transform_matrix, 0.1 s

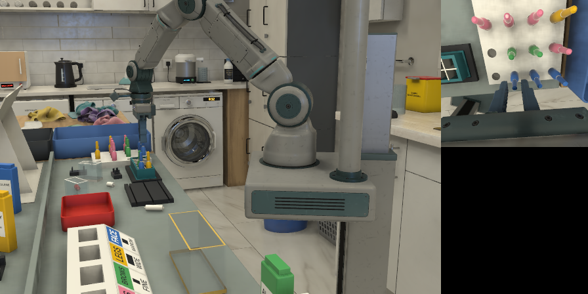R 539 -235 79, 0 -1 -100, 40 -92 1, 22. Base. Camera 110 1258 381, 11 -97 -21, -99 -11 -1
matrix: 0.916 0.401 0.000 0.539 0.401 -0.916 -0.005 -0.235 -0.002 0.005 -1.000 0.079; gripper: 0.022
base: 0.000 0.000 0.000

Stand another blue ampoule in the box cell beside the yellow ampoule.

matrix: 0.916 0.401 0.001 0.539 0.401 -0.916 -0.006 -0.235 -0.002 0.006 -1.000 0.077; gripper: 0.007
